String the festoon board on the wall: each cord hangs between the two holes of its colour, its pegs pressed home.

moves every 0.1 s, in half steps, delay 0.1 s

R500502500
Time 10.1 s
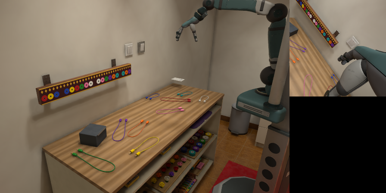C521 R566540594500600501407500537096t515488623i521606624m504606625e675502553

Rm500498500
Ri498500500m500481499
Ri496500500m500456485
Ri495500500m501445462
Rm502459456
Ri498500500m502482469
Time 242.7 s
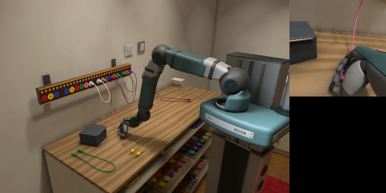C521 R461676531454586480463502593003t517534606i518559607m506543573e520548502

R528504523500508500500i500501501
R519504516m499500502
hold
Ri499501500
Rm500500502
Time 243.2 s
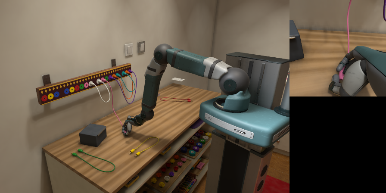C521 R466676536453586482468502595003t518533606i518560608m506543574e522547505

hold
Rt499500500
hold
R499504498
R500484497499500498500
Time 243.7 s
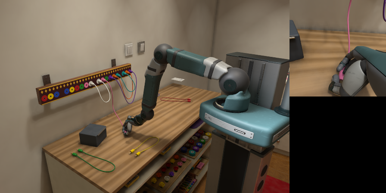C521 R466675536453586482468502595004t518533606i518561608m506543574e522547505

R506458498497500497500
R525434495495498488500m500501500
R543424492490496477500i500499500m500500499
R528422499484490463500
R502426509481482453500
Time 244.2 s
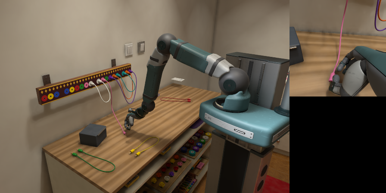C521 R472663535461589478467508594004t517533606i518561608m506544575e527533503

R490430513478478450500
R493434511477476454500
R491456505481480466500
R487484500488484476500
R489500499494490487500
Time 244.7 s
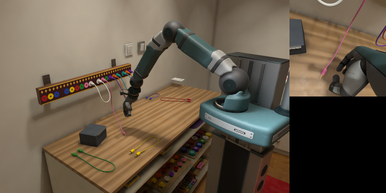C521 R473646536502591459461539583004t517533606i518561608m506543575e532521500

hold
hold
R500500500500500500500
R500502500
hold
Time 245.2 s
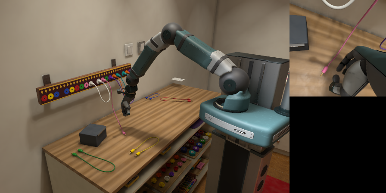C521 R472646536509589456459543580004t517533606i518561608m506543575e530523500

hold
hold
R506510498507490505500t500495500i499505500
R510516497515476508500t500492501i499508500
R516514494522464510500
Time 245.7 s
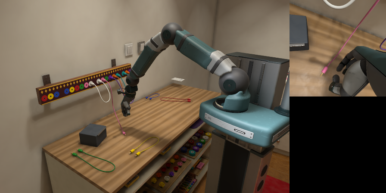C521 R473647536510591460454540579007t517531606i518563608m506543575e531523500

R518510493529454512500t500496500
R513512494533448511500
R507518496536448509500
R504526499538448507500
R504532502541448505500
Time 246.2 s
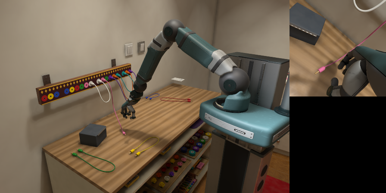C521 R476650536512599488423516562015t517525607i517569608m506543575e532520498

R510536505545450504500
R515538505547454502500
R515536505548456501500
R508530503550456500500
R490520501551458498500
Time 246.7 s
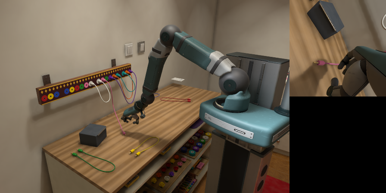C521 R478659539505594533403496524016t517525607i517569608m506543575e528527500

R471514496550458497500
R454520492547460497500
R447530490541464496500
R461542491527476498500
R479548494513488500500
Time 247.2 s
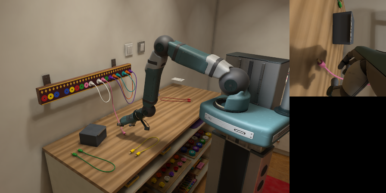C521 R469663539487571569401497484016t517525607i517569608m506543575e521539499

R492532497
R499512498
R499502498500500500500
hold
R500502500
hold
